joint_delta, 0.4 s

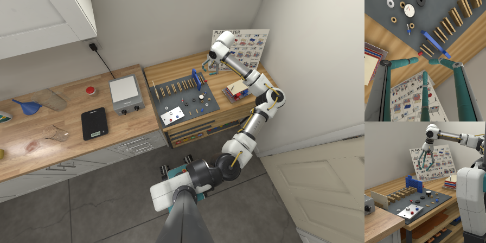R joints 103 65 -89 93 88 -86 18, 655 -458 179, 25 2 -97, 95 18 25, 38, tips 0 -29 199, 15 9 199, -25 14 199. Torso joints 332. Base. Camera 71 -33 971, 34 -13 -93, -36 -93 -1

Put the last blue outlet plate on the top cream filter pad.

R490288483256546388285499t500500500i500500500m500500500
